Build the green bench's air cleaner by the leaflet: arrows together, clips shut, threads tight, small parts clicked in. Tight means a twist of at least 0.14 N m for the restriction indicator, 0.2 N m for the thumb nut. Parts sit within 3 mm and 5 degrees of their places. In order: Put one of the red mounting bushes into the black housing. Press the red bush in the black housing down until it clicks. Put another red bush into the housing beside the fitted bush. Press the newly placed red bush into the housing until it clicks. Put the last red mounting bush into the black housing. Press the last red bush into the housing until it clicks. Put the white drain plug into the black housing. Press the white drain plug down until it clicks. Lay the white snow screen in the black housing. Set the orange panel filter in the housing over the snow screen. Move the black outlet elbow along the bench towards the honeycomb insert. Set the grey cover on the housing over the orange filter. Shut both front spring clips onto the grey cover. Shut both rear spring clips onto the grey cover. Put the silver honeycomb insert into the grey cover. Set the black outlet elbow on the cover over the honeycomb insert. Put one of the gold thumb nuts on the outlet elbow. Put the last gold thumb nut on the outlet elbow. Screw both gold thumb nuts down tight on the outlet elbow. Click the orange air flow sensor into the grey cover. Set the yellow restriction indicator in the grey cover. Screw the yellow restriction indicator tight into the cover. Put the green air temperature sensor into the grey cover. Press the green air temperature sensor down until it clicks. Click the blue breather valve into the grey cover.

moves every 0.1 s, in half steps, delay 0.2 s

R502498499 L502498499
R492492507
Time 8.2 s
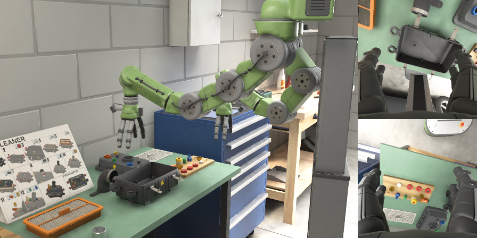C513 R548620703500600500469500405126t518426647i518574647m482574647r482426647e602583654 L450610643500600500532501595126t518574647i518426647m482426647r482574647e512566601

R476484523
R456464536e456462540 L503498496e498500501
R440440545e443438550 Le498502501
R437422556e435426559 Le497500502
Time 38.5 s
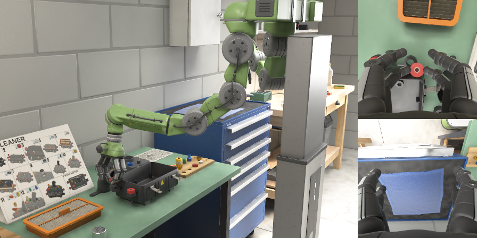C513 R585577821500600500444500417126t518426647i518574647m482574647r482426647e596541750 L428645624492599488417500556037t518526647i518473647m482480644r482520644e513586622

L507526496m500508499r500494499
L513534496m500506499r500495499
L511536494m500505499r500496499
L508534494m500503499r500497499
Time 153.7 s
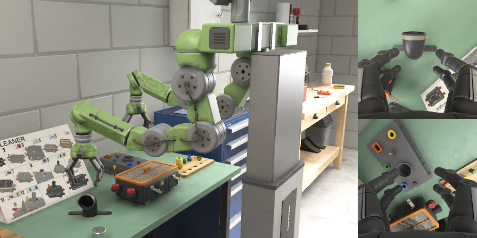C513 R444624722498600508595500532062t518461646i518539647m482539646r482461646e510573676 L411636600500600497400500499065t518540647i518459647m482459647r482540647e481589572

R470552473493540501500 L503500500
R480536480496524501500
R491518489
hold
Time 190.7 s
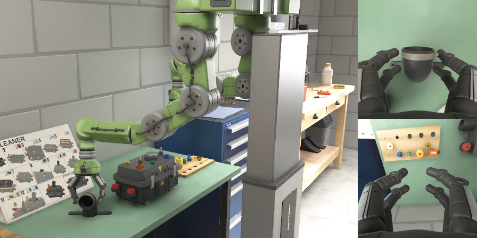C513 R496608732500600500441500419033t518475646i518524647m482524646r482476646e542560672 L414653595500598479400500498066t518542646i518459646m482459647r482541646e482577574

L501500499t500497501i500503501m500503500r500497500
Lt500491501i500509501m500508500r500492500
Lt500488500i500512500m500512500r500488500
Lt500496500i500504500m500504500r500497500
Lt500489497i500516496m500517496r500484496
L501500499t500473491i500538486m500538486r500463486
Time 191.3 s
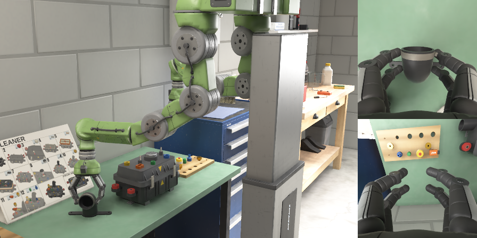C513 R496608732500600500441500419033t518475646i518524647m482524646r482476646e542560672 L414653595500598479400500498052t518534647i518466647m482465647r482534647e482577574

Lt500460481i500554470m500554470r500446470
Lt500459480i500555468m500555468r500445468
hold
L501494499r500446469
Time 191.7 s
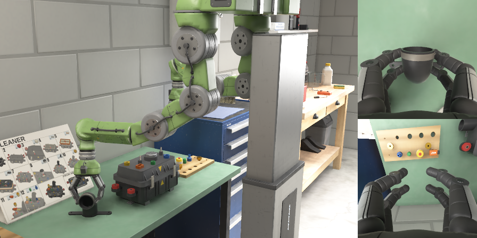C513 R496608732500600500441500419033t518475646i518524647m482524646r482476646e542560672 L414653595500598479400500498046t518531646i518469646m482469646r482531646e482577574

L501478499500502500500m500555468
L503456500500506500500
L507430504500518500500
L511408511500532500500
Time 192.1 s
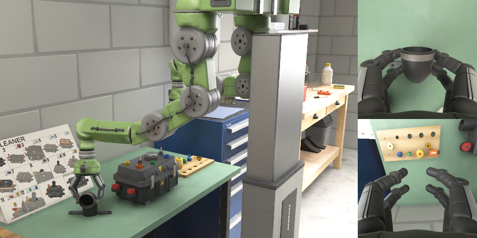C513 R496608732500600500441500419033t518475646i518524647m482524646r482476646e542560672 L414652595500598479400500499046t518530645i518468646m482469646r482530646e482577573

L520390523500548500500
L528382534500562500500
L537388545500570500500
L541398552499574499500
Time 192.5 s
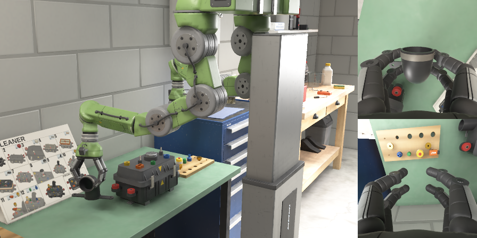C513 R496608732500600499441500419033t518475646i518524647m482524646r482476646e542560672 L415634597495598480402500520046t518530645i518468646m482469646r482530646e486572572

L547412558499574499500
L550424563500574500500e521484504
Re499502501 L553436569501574499500e516504507
L554446570500574497500
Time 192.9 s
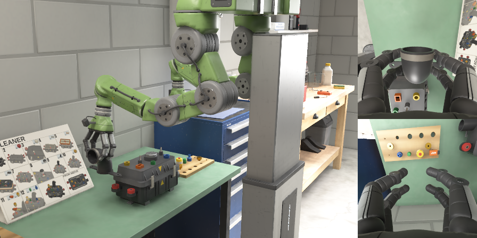C513 R496608732500600499441500419033t518475646i518524647m482524646r482476646e542560672 L423613608486598484425500566046t518530645i518468646m482469646r482530646e493564572

L558452575500574500500
L561462577500574500500
L564470583501574499500
L567478586501574499500
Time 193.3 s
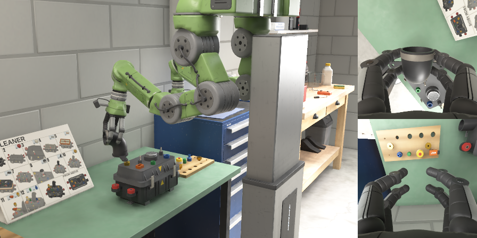C513 R496608732500600499441500419033t518475646i518524647m482524646r482476646e542560672 L434601623480598493468500595046t518530645i518469646m482469646r482530646e497563573

L571488593501572499500
L573498597501570499500
L568514590501560499500
L558526577501548499500
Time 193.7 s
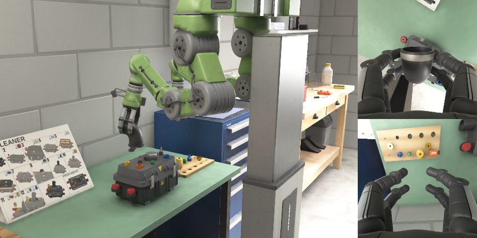C513 R496608732500600500441500419033t518475646i518524647m482524646r482476646e542560672 L448597642479598504521501598045t518530645i518469646m482469646r482530646e499560577

L540534551501532499500
L521532527503518500500
L507522507
L501508499503502500500
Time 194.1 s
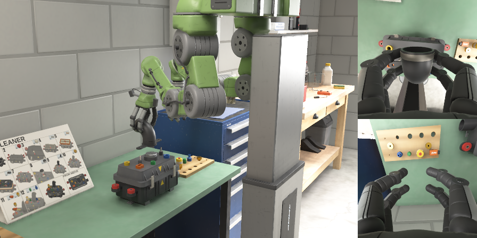C513 R496608732500600499441500419033t518475646i518524647m482524646r482476646e542560672 L460601659482598510554501584045t518530645i518469646m482469646r482530646e499561583

hold
hold
hold
hold
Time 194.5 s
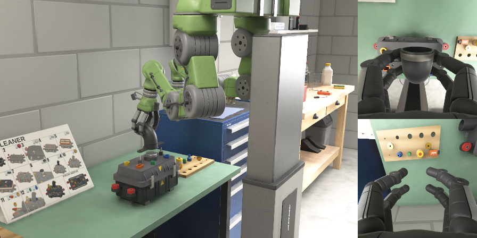C513 R496608732500600500441500419033t518475646i518524647m482524646r482476646e542560672 L461604660482598512557500582045t518530645i518468646m482469646r482530646e500563583

L500508497497500497500t501461482i500555468m500555467
L500518494494502494500
L500520494
L499514496
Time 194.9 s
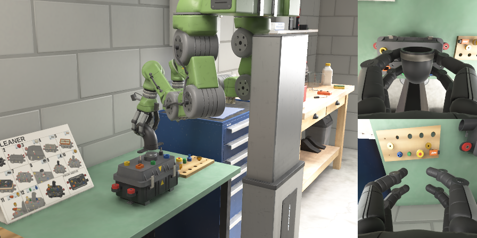C513 R496608732500600499441500419033t518475646i518524647m482524646r482476646e542560672 L461606660484598511557500582046t519530646i518468646m482469646r482531646e500563583

L500514497
L500518497
L501520496
L500518497
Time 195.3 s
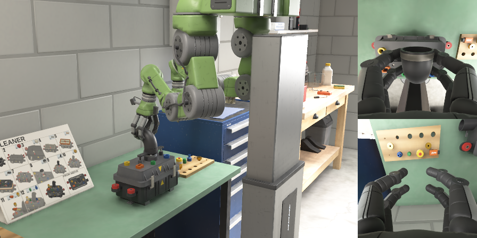C513 R496608732500600499441500419033t518475646i518524647m482524646r482476646e542560672 L461610660485598510557501582046t519530646i518468646m482469646r482531646e499564584

L500516497
L500510497
hold
hold
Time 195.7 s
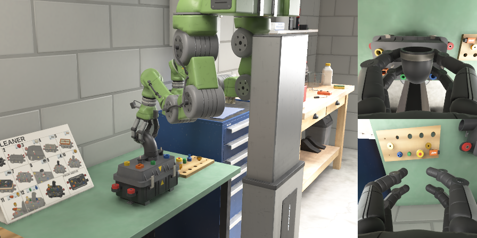C513 R496608732500600499441500419033t518475646i518524647m482524646r482476646e542560672 L460613660485598510557501582046t519530646i518468646m482469646r482531646e499566583

Lt500479493i500532489m500532489r500469489
Lt499500500i500501500m500501500r500499500
Lt500501500i500499500m500499500r500501500
L501504496t500501500i500499500m500499500r500501500
Lt501501500i500499500m500499500r500501500
Lt500502500i500499500m500499500r500501500
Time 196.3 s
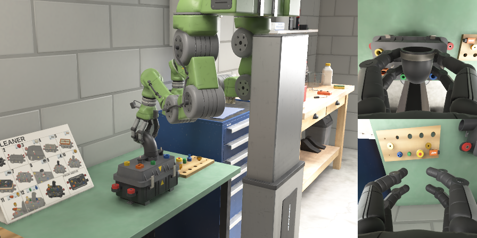C513 R496608732500600499441500419033t518475646i518524647m482524646r482476646e542560672 L460613660485598510557501582050t518533646i518466646m482467646r482533646e499566583

Lt500506500i500495500m500494500r500506500
Li500494500r500507500
Lt500504501i500496501r500505501
Lr500502501
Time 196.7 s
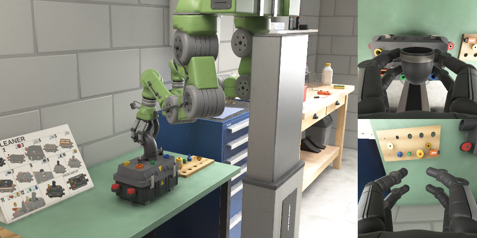C513 R496608732500600499441500419033t518475646i518524647m482524646r482476646e542560672 L461614660485598510557501582055t519535646i518464646m482465646r482535646e499566583

hold
Lr500499500
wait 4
L501498496
hold
hold
hold
R513514501501502501500 L500478497
R526534508 L500456497
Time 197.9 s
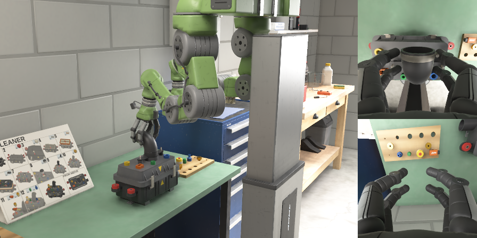C513 R496608732500600499441500419033t518475646i518524647m482524646r482476646e542560672 L461614659485598510557501582063t519539647i518460647m482460646r482539647e499566583

R543556514500506500500 L497442494
R554570519500510500500e511522500 L491442486e492486506
R562584522500514500500e513512499 L469450461500500497500e487498496
R565590525501518501500e514506500 L443464432499500496500e483504483
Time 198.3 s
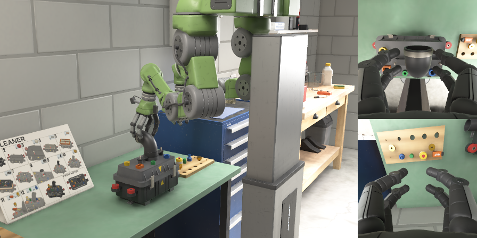C513 R500614734500600500439500421033t518475646i518524647m482524646r482476646e544564671 L460606659485598510558501582063t519539647i518460647m482460646r482539647e499563584

R567594524503518500500 L426486410496500496500e483506472
R567592524503518500500 L420508401494500494500
R560584522503514500500 L416522400494500494500
R550568521503510500500 L416528403494500494500
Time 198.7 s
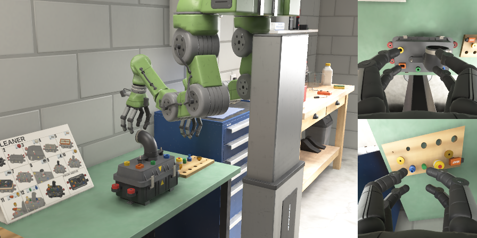C513 R513633740500600499431499428033t518475646i518524647m482524646r482476646e549567671 L450599647487599509558500582063t519539647i518460647m482460646r482539647e497564580

R537552514501506501500 L419536403494500494500
R527534510501504501500 L419540403494500494500
R514516503 L420542401494498494500
L420544404494498494500
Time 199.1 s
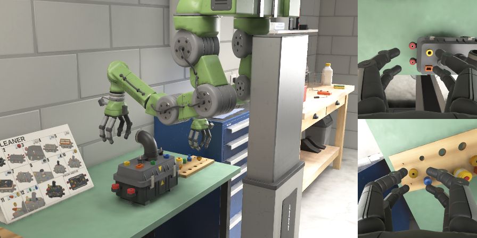C513 R524648744499600499425499434033t518475646i518524647m482524646r482476646e552573673 L433605627492600506558500582063t519539647i518460647m482460646r482539647e493564574

L422546406494500494500
L423546407496500496500
R501498499 L430544414497500497500
L440540427496500499500
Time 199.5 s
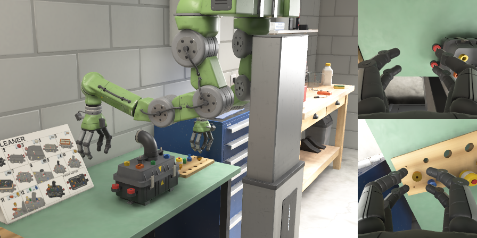C513 R526651745499600500425499434033t518475646i518524647m482524646r482476646e553574674 L417614608498600502557499582063t519539647i518460647m482460646r482539647e486565572

L456528445
L472518463
L487510482
L497504494500500500500
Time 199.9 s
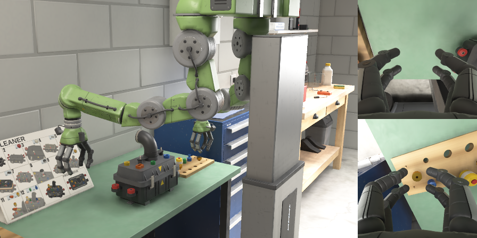C513 R526651745499600500425500434033t518475646i518524647m482524646r482476646e553574673 L404622592501600500557499582063t519539647i518460647m482460646r482539647e477566569

hold
hold
hold
hold
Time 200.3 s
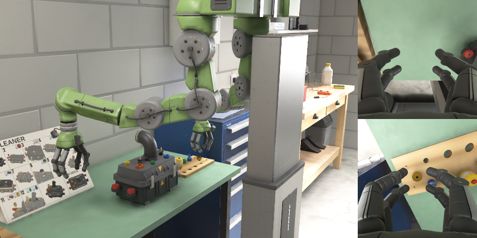C513 R526651745499600500425500434033t518475646i518524647m482524646r482476646e553574673 L402623590501600500557500582063t519539647i518460647m482460646r482539647e476566569

hold
L500498500
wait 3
R503520497
R504542499
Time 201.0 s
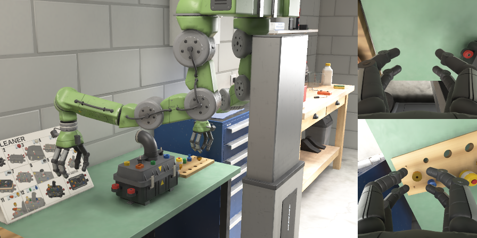C513 R526651745499600500425500434033t518475646i518524647m482524646r482476646e553574673 L402623590500600500557500582063t519539647i518460647m482460646r482539647e476566569

R504552499
R501548499501500499500
R503534497
R501518499
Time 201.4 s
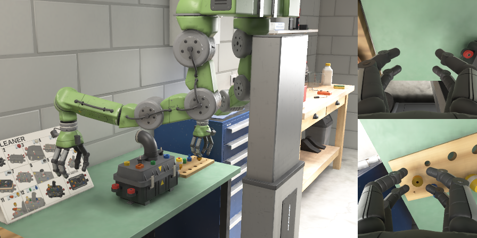C513 R526658745499600500425499434033t518475646i518524647m482524646r482476646e553576675 L402623590500600500557500582063t519539647i518460647m482460646r482539647e476566569

R501506499 L503498497
hold
hold
hold
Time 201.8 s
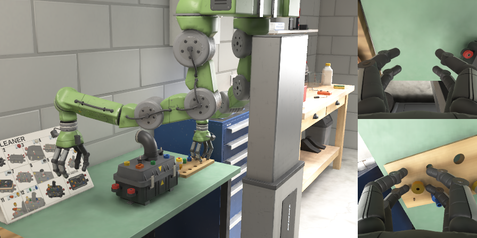C513 R526663745500600500424500434033t518475646i518524647m482524646r482476646e552577675 L402623590500600500557500582063t519539647i518460647m482460646r482539647e476566569

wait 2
R501500499t500504500i500496500m500496500r500505500
R501502499
Rt500502500i500499500m500499500r500501500
Rt500510497i500484494m500485495r500515495
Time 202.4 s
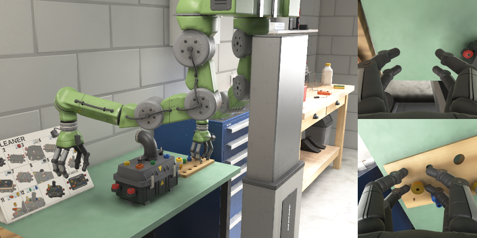C513 R526663745500600500424500434029t518477646i518522647m482523646r482478646e552577675 L402623590500600500557500582063t519539647i518460647m482460646r482539647e476566569

Rt500501500i500499500m500499500r500501500
Rt500508497i500487496m500488496r500513496
Rt500496502i500506502m500501501r500499501
R501494499
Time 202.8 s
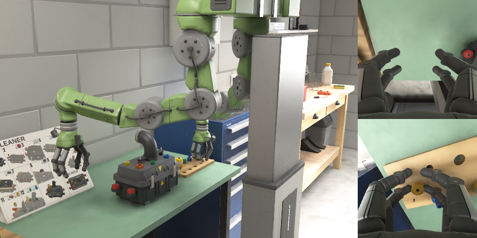C513 R526664745500600500424500434016t518483645i518515645m482519646r482481646e552577675 L402623590500600500557500582063t519539647i518460647m482460646r482539647e476566569

R501478499m500501501r500498501
R497460494
R476448485500502500500
R452442469
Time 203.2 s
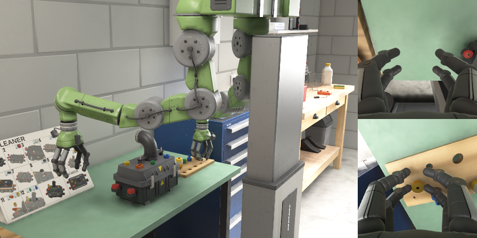C513 R526661745500600501424500434022t518480647i518519646m482520647r482480647e552577675 L402623590500600500557500582063t519539647i518460647m482460646r482539647e476566569

R435428449500504500500
R427416434499506501500
R429410424499506501500
R430410417497506500500e493472462 Le499502501
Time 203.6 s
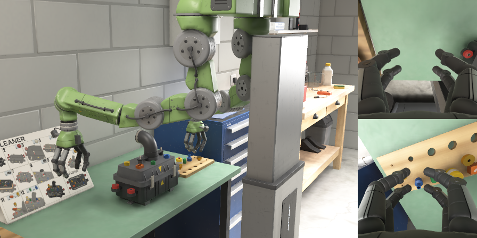C513 R514645735500600501423501437023t518480647i518519646m482520647r482480647e551574667 L402623590500600500557500582063t519539647i518460647m482460646r482539647e476566569

R434412413497506500500
R434414410497506500500
R436418408497508500500
R436418406497508500500
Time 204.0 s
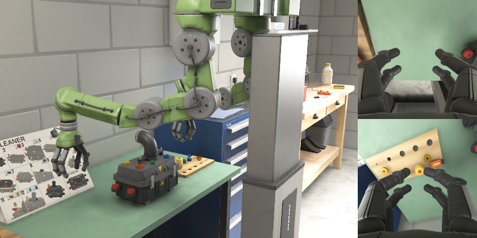C513 R501629720500600501420500440023t518480647i518519646m482520647r482480647e550570661 L402623590500600500557500582063t519539647i518460647m482460646r482539647e476567569

R437422401499508499500
R437426396499508499500e483488480
R437432393499508501500e477492483
R437438390499508501500e472492483
